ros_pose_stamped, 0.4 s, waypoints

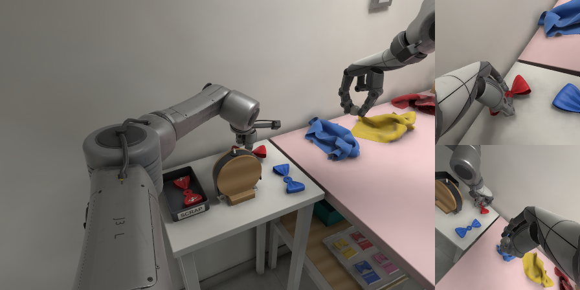R 495 -369 219, 0 0 -100, 100 5 0, 13, tips 16 35 134, 25 64 136, 7 65 136, -11 46 62. L 711 -210 25, 0 0 -100, -82 57 0, 7, tips 17 -35 122, 18 -68 124, 7 -48 70, -11 -45 62. Base. Camera 145 166 520, 75 -36 -56, -48 -88 -7
right_pose: {position: {x: 0.4952, y: -0.3685, z: 0.2192}, orientation: {x: 0.688, y: 0.726, z: -0.001, w: 0.000}}
right_gripper: {position: 0.0132}
right_thumb: {thumb_x: 0.0160, thumb_y: 0.0355, thumb_z: 0.1344}
right_index: {index_x: 0.0255, index_y: 0.0644, index_z: 0.1357}
right_middle: {middle_x: 0.0071, middle_y: 0.0653, middle_z: 0.1356}
right_ring: {ring_x: -0.0112, ring_y: 0.0456, ring_z: 0.0620}
left_pose: {position: {x: 0.7113, y: -0.2105, z: 0.0251}, orientation: {x: -0.464, y: 0.886, z: 0.001, w: 0.002}}
left_gripper: {position: 0.0073}
left_thumb: {thumb_x: 0.0170, thumb_y: -0.0345, thumb_z: 0.1224}
left_index: {index_x: 0.0181, index_y: -0.0681, index_z: 0.1238}
left_middle: {middle_x: 0.0070, middle_y: -0.0481, middle_z: 0.0698}
left_ring: {ring_x: -0.0108, ring_y: -0.0453, ring_z: 0.0620}
base: {forward: 0.0000, left: 0.0000, turn_left: 0.000}

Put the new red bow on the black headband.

right_pose: {position: {x: 0.4952, y: -0.3687, z: 0.2191}, orientation: {x: 0.687, y: 0.726, z: -0.002, w: 0.000}}
right_gripper: {position: 0.0000}
right_thumb: {thumb_x: 0.0161, thumb_y: 0.0429, thumb_z: 0.1324}
right_index: {index_x: 0.0247, index_y: 0.0605, index_z: 0.1346}
right_middle: {middle_x: 0.0069, middle_y: 0.0607, middle_z: 0.1337}
right_ring: {ring_x: -0.0111, ring_y: 0.0458, ring_z: 0.0627}
left_pose: {position: {x: 0.6780, y: -0.1760, z: 0.1589}, orientation: {x: -0.513, y: 0.858, z: -0.002, w: -0.003}}
left_gripper: {position: 0.0000}
left_thumb: {thumb_x: 0.0169, thumb_y: -0.0396, thumb_z: 0.1206}
left_index: {index_x: 0.0192, index_y: -0.0638, index_z: 0.1223}
left_middle: {middle_x: 0.0070, middle_y: -0.0481, middle_z: 0.0697}
